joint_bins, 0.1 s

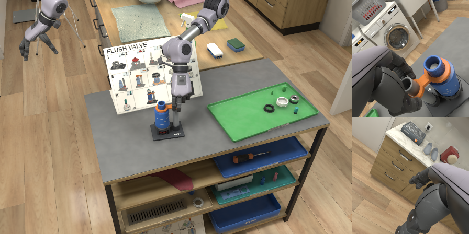R joints 44 -7 53 154 67 -143, 704 -141 1159, 0 0 -100, 87 -50 0, 96, tips 15 -12 123, 26 105 124, 5 106 125, -16 106 122, -40 102 103. L joints -3 3 84 -23 -56 54, 440 351 999, 0 -5 -100, -73 -69 4, 35, tips 14 -20 124, 23 -70 125, 5 -70 126, -12 -43 56, -28 -40 51. Torso joints 772. Base. Camera 1226 1050 1916, -55 -48 -68, -66 75 0

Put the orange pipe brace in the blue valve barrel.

128 128 128 128 128 128 255 128 128 128 128 128 128 128 128 128 128 128 128 128 128 128 128 128 128 128 128 128 114 128 128 128 128 128 128 128 127 128 128 128 128 128 128 128 128 128 128 128
